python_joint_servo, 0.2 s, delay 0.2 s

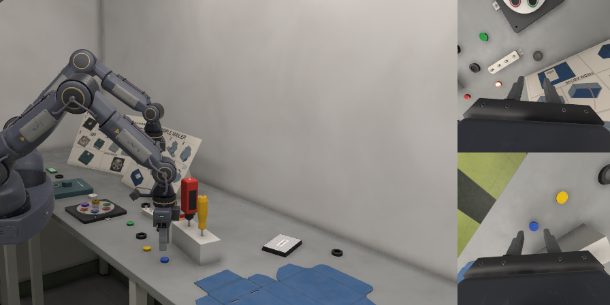R joints 4 47 -13 83 -14 46 10, 539 -306 59, 1 0 -100, 22 98 0, 41. L joints -12 42 -4 85 -20 58 16, 531 150 152, 0 0 -100, 8 100 0, 41. Torso joints 588. Base. Camera 443 -1583 651, 21 95 -24, 98 -20 4
right.servo_j([0.063, 0.828, -0.226, 1.452, -0.241, 0.807, 0.167])
right.gripper.move(0.041)
left.servo_j([-0.217, 0.728, -0.078, 1.488, -0.350, 1.009, 0.273])
left.gripper.move(0.041)
torso.move(0.588)
base.move(0.000, 0.000, 0.000)

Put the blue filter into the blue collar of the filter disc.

right.servo_j([0.090, 0.911, -0.225, 1.420, -0.239, 0.764, 0.163])
base.move(0.000, 0.000, -0.001)
